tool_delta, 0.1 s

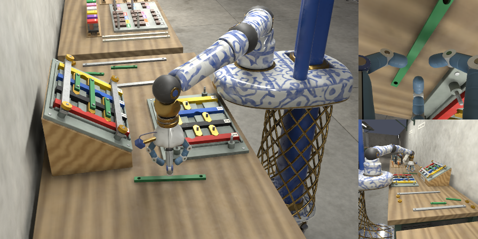R -28 747 1003, 2 100 0, -4 0 100, 36, tips 0 -26 132, 22 13 132, -22 13 132. Base. Camera 784, 0 51 86, 100 0 0

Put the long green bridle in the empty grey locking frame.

R500500505500500500501t500500500i500500500m499500500
